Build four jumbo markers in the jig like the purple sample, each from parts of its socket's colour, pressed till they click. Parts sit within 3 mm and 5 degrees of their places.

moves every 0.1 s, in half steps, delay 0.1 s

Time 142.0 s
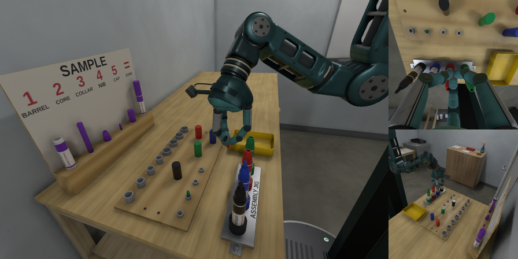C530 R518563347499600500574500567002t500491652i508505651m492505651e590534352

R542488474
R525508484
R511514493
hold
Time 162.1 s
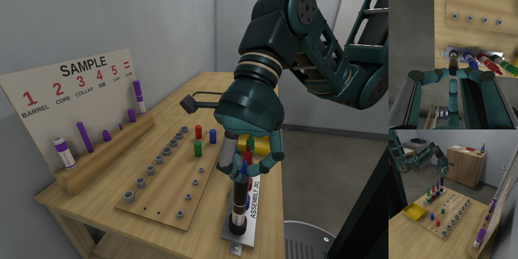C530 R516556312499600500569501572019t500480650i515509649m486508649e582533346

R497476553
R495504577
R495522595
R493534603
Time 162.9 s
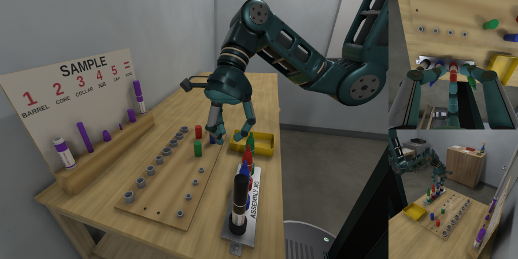C530 R514560347500600499569501572032t500475652i521512652m479512652e584534353

R493542601
R493542601
R493542601
R493542601
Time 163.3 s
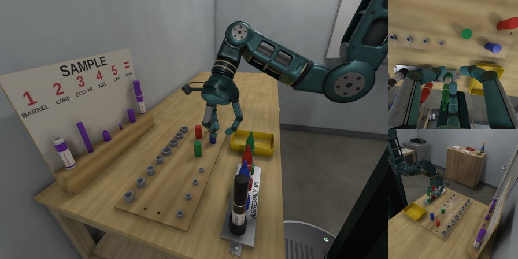C530 R512570369500600499569501572032t500475652i521512652m479512652e583534357

R493540599
R493538595
R494536589
R496528569
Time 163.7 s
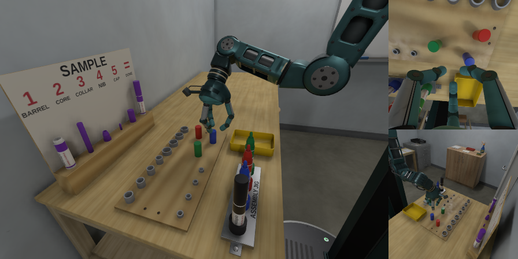C530 R511580393500600499569501572032t500475652i521512652m479512652e575531366

R496518545
R498508520
R500502504
hold
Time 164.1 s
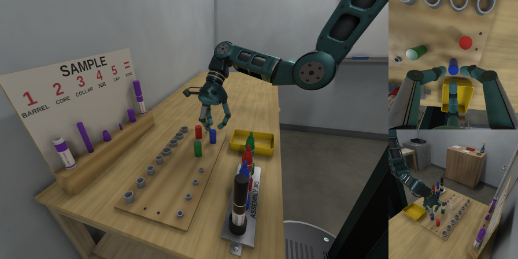C530 R510582399500600499569501572032t500475652i521512652m479512652e573530370

hold
R500516500
R500532500
R500536500
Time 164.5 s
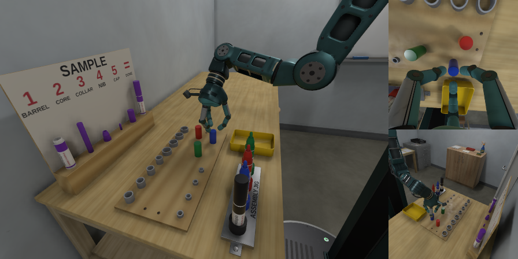C530 R510584399500600500569500572032t500475652i521512652m479512652e573530369

R500532500
R500518500
hold
hold
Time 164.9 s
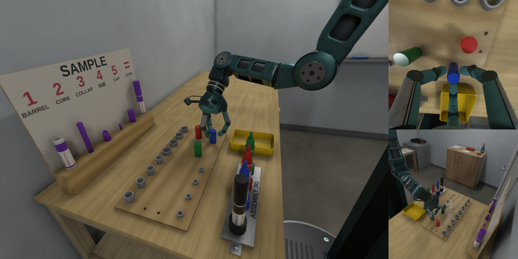C530 R510590399500600500569500572032t500475652i521512652m479512652e573530369

R500500500t500502500i498499500m502499500
Rt500504500i496498500m504498500
Rt500504500
Rt500504500i496498500m504498500
Rt500505500i496497500m504498500
Rt500501500i499499500m501500500
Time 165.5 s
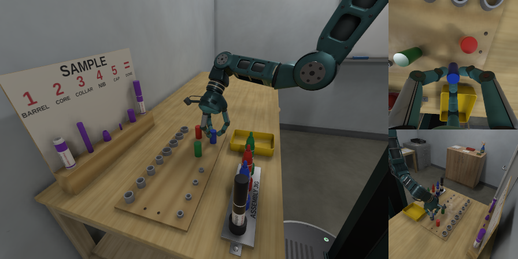C530 R510590399500600500569500572025t500479652i518510653m482510652e573530369

Rt500512494i484491491m516491491
Rt500524485i469482477m530483478
R500498498t500533478i461477465m538478466
R500478496t500531480i462478467m537479468
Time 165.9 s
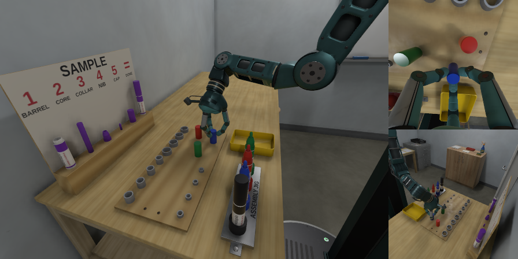C530 R510590399500600500569500572020t500482652i516509652m484509651e573530369

R501456492
R506436473t500525485i467481475m531482477
R508426451t500521488i472484480m527485482
R510428431t500523487i470483478m529484480
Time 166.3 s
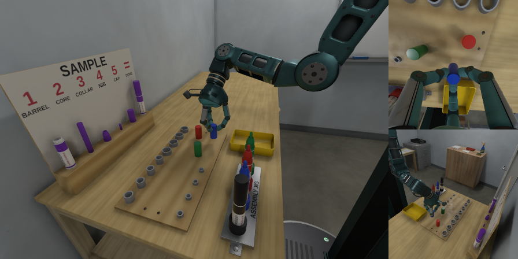C530 R511581396499600500569500572019t500482651i516509652m484509651e574531368

R512436417t500526485i467481474m532482476
R516446408t500529481i464479469m535480471
R516454406t500530480i462478467m537479469
R515460404
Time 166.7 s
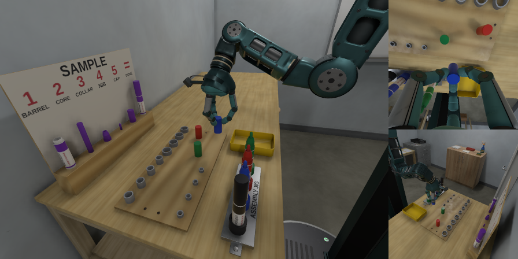C530 R514566376500600501569500572019t500482651i516509651m484509651e581533359

R515464402
R515466400
R515466400
R517466400t500528483i464480471m534481473
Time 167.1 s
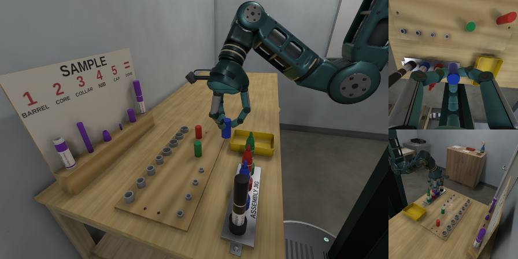C530 R517559358500600501569500572019t500482651i516509651m484509651e584534355

R515466400t500525486i467481475m531482477
R516472406t500522488i471483479m528484481
R514480414t500524486i468482476m531483478
R510496437t500521488i471484480m527485482
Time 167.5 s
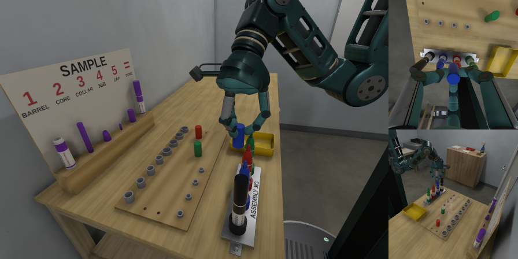C530 R520552336500600501569500572020t500482651i516509652m484509651e585534351

R505508461
R502510482
hold
hold
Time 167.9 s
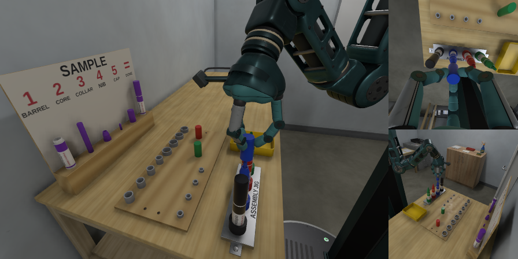C530 R522552326500600500569500572020t500482651i516509652m484509651e586534350

hold
hold
R500506500500500502500
R500512500502500502500
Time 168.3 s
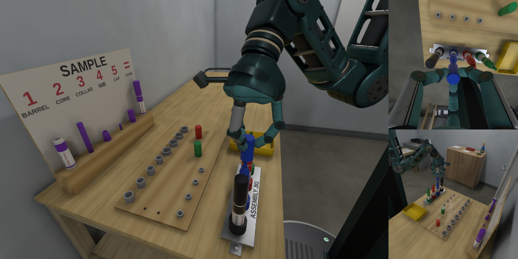C530 R522552326500600500569500572020t500482651i516509652m484509651e586534350

R500524502502500502500
R500536502
R500542500
R500540500
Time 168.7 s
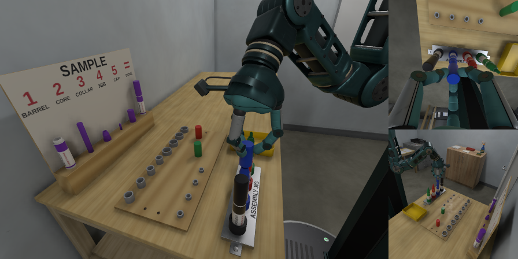C530 R522557327498600501569500572020t500482651i516509652m484509651e590534351

R500532500
R500524500
R500520500
R502518500
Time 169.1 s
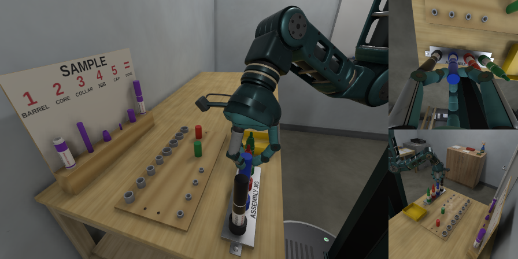C530 R522564327498600501569500572020t500482651i516509652m484509651e593535352

R504520502t500523487i470483478m529484480
R504526502t500526485i466481474m532482476
R502526502t500529482i464479470m535480471
Rt500530480i463479468m536479469
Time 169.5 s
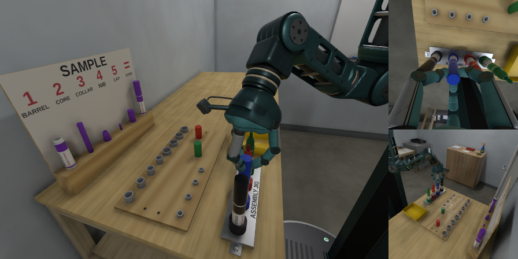C530 R522566326497600500569502572019t500482651i516509651m485509650e595534352

Rm536479470
hold
Rt500523487i470483479m529483480
R502512500t500508497i489493495m511494495
R502504500t500499500i500500501m500500501
R500504500t500499500i501500500m499500500
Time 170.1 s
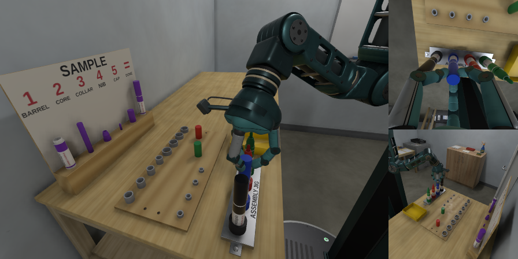C530 R522566327497600501569502572020t500482651i516509651m485509650e595535352

Rt500499500i501500500m499501500
Rt500499499i501501499m499501499
Rt500495500i504503500m496502500
Rt500493501i506503500m494503501
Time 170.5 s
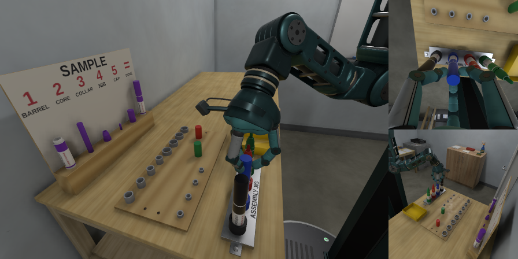C530 R522566327498600501569501572025t500479651i518510652m482510651e594535352

Rt500493502i505503501
Rt500497501
hold
R500496500t500502500i498499500m501499501
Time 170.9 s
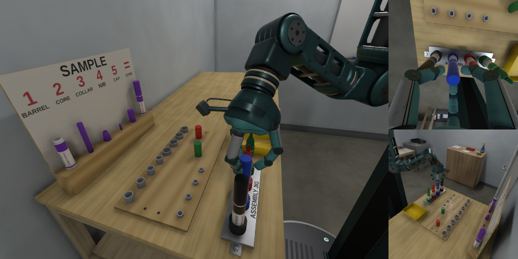C530 R522566327498600501569500572038t500472652i523513652m477513652e594535352

R500478500t500504499i495497498m504498499
R500456500t500513495i483490492m516491493
R498438502t500501500i498499500m502499500
R497430506t500508497i490494496m511494495
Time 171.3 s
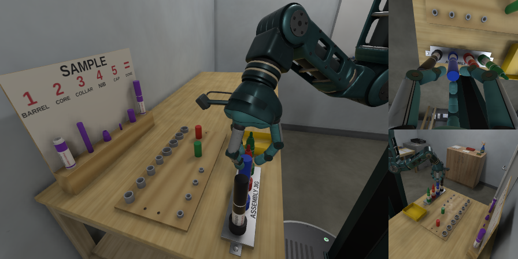C530 R522561327498600501569501572026t500478651i517510650m482510650e592535351

R492448525t500494503i508505504m492504504
R486476549t500496502i507504503
R478502572
R472522589
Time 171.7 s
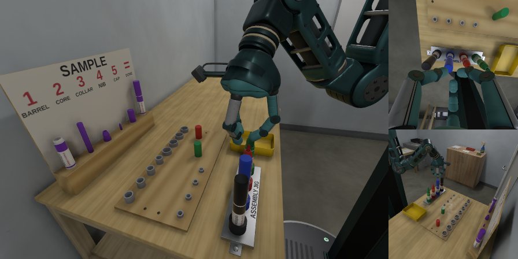C530 R520550332498600501569501572026t500477652i517510651m482510651e585534351

R471534597500500498500
R471540597
R470542595
R470542593
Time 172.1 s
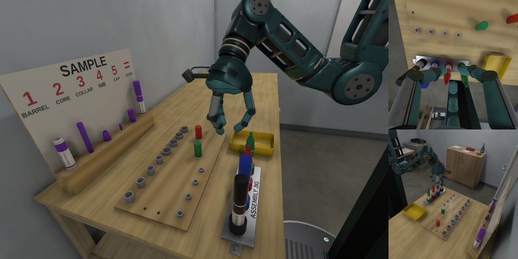C530 R514557352499600500569501572032t500476652i521512652m479512653e582534354

R470542595
R470542595
R470542595
R470542595500500500500
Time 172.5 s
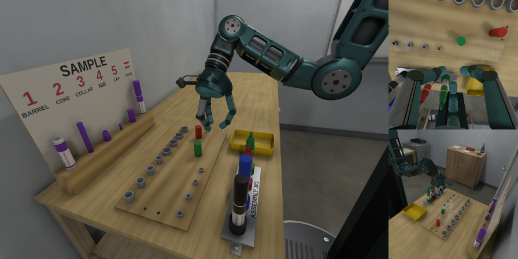C530 R508566373499600500569501572032t500476652i521512652m479512653e576532360

R470542595
R470540593
R472538589502500500500
R475536583
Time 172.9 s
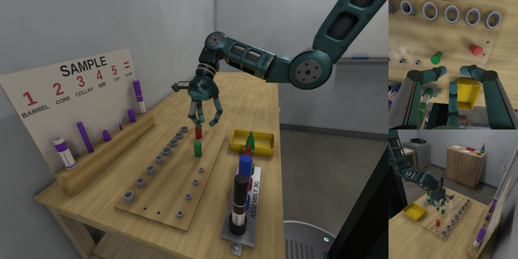C530 R501575394500600499569501572032t500476652i521512652m479512653e568528370

R482528564
R488518543
R494510521
hold
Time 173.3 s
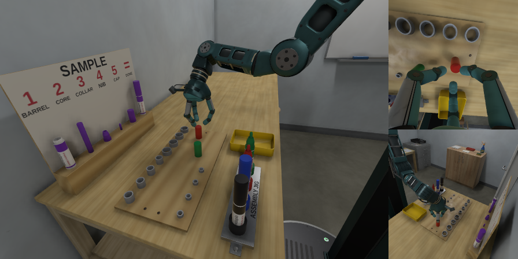C530 R497582408500600500569500572032t500476652i521512652m479512653e561523379

hold
hold
hold
hold
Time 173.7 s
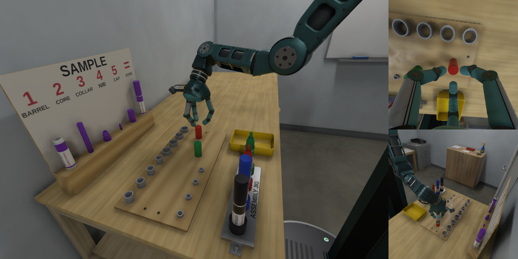C530 R497582409500600500569500572032t500476652i521512652m479512653e560522380

R500516500
R500532500
R500536500
R500532500
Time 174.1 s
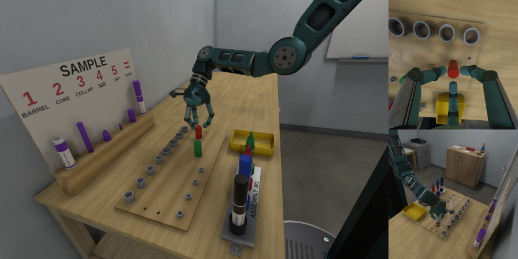C530 R497587409500600500569500572032t500476652i521512652m479512653e560522380

R500518500
R500506500500500500500
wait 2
Rt500502500i498499500m503499500
Rt500505500i496498500m504497500
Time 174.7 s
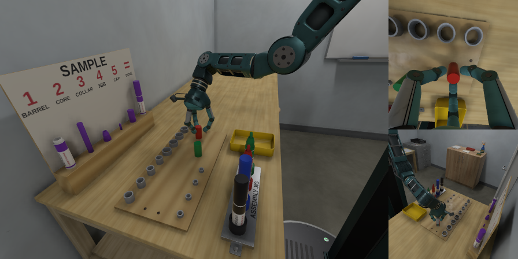C530 R497590409500600500569500572032t500476652i521512652m479512653e560522380

hold
Rt500505500i496498500m505497500
Rt500505500i496498500m505497500
Rt500501500i499499500m501499500
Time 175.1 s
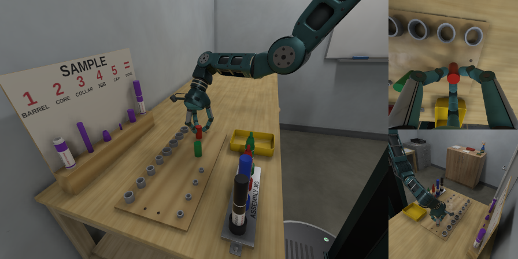C530 R497590409500600500569500572024t500480653i518511653m482510653e560522380

Rt500513493i483490490m516491490
Rt500525485i469482477m531482476
R500496500t500532478i461477466m539478465
R500478496i462478467m538478467
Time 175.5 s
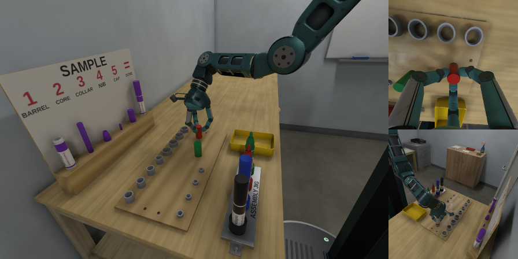C530 R497590409500600500569500572019t500483652i516509652m485509652e560522380

R503456490
R512436473t500530480
R522426456
R530428437
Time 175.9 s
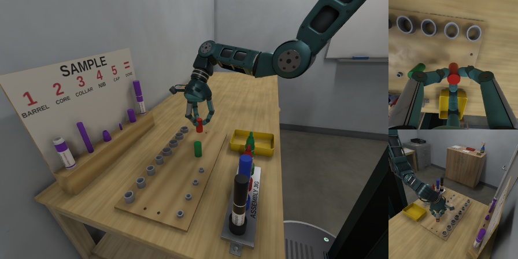C530 R498579405499600500569500572019t500483651i516509651m485509652e562524377

R535436422
R538446414
R540454410
R540460408
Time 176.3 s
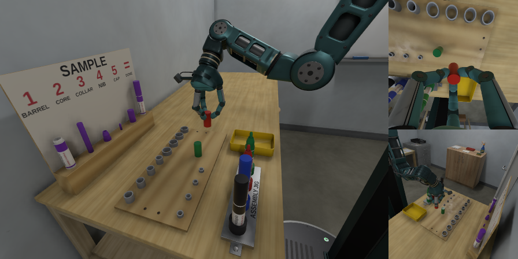C530 R506566388499600501569500572019t500483651i516509651m485509652e570529368

R542464408
R542466406
R544466406
R542468408
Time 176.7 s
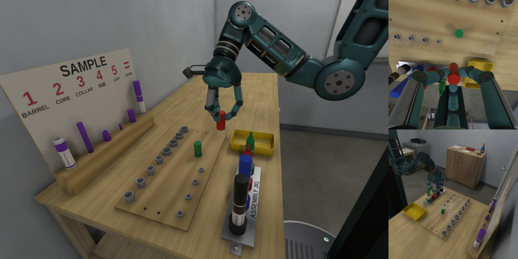C530 R515558367499600501569500572019t500483651i516509651m485509652e579533359

R542468408
R540472410
R537480418
R527496441
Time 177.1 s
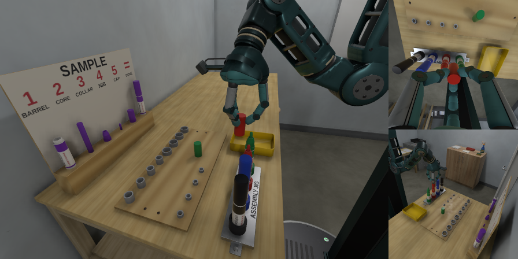C530 R525551346500600501569500572019t500483651i516509651m485509652e589534352

R517510464
R507510483
hold
hold
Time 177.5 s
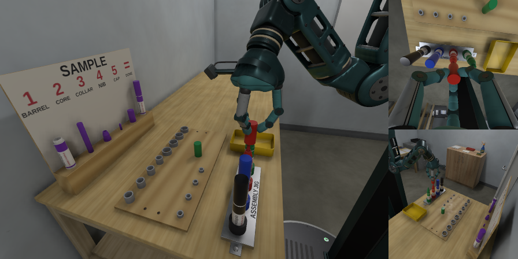C530 R528552341500600500569500572019t500483651i516509651m485509652e592535352

hold
hold
R500506500
R500512500
R500524500
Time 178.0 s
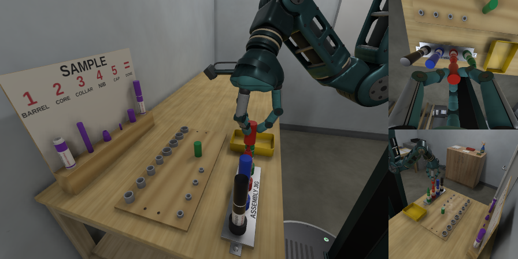C530 R527553341500600500569500572019t500483651i516509651m485509652e592535352

R498536500
R500542500
R500540500
R500532500
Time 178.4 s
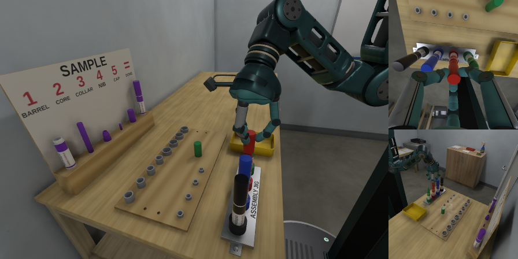C530 R527560341500600500569500572019t500483651i516509651m485509652e597535352

R500524500
R502520500
R502518500m538479467
R502520500
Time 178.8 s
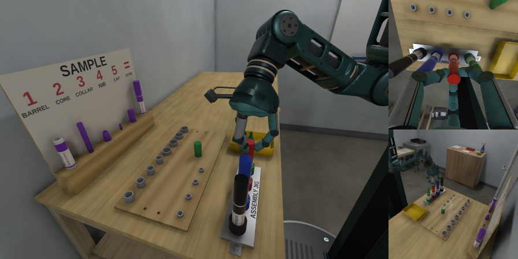C530 R527565341500600500569500572019t500483651i516509651m485509652e600534352

R502526500m538480468
R502526500
hold
hold
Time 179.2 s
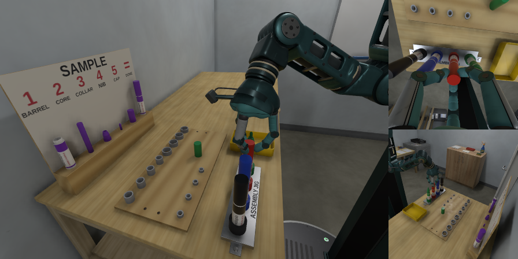C530 R527566341498600500569501572019t500483651i516509651m485509651e601534352

R502512500t500524486i470483479m530483478
R502502500t500508497i489493495m511493495
R500502500t500499500i500500501m500500501
Rt500499500i501500500m499500500
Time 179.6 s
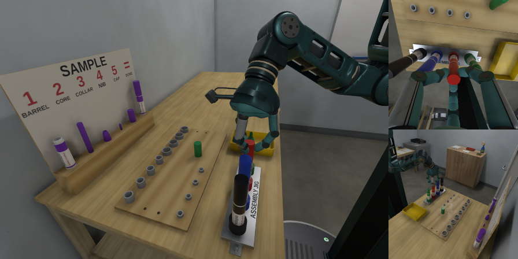C530 R527565341499600500569501572020t500482651i516509651m485509651e600534352

Rt500499499i501500499m499500499
Rt500499499i501501499m499501499
Rt500495500i504502500m495503500
Rt500492501i506503501m493504501
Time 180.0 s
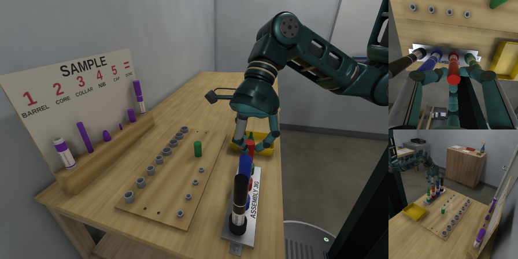C530 R527566341500600500569500572024t500480651i519511651m483510651e600534352

hold
Rt500497501
R500496500t500501501i499499501m501499501
R500476500t500503499i495497498m505497498
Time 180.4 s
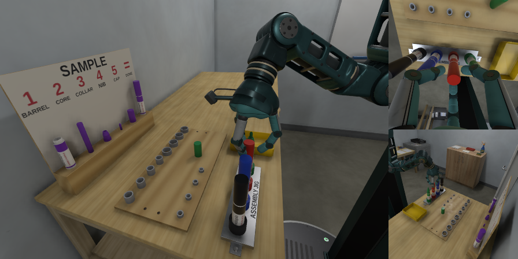C530 R527566341500600500569500572038t500473652i524514652m476514652e600534352

R500456500t500514494i482489491m519489491
R496446502t500503500i496498499m504498499
R491450509t500509497i489494495m511494495
R480474524t500493504i509505505m491505505
